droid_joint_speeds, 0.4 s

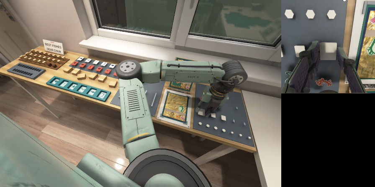R joints -45 90 84 117 -93 -95 99, 648 -100 29, -1 0 -100, -15 99 0, 34. Torso joints 574. Base. Camera 224 36 545, 56 30 -77, 46 -89 0

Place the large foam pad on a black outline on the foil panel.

[-0.02, 0.03, -0.06, 0.01, -0.05, -0.04, 0.01, 0.73, 0.000, 0.000, 0.000, 0.000]
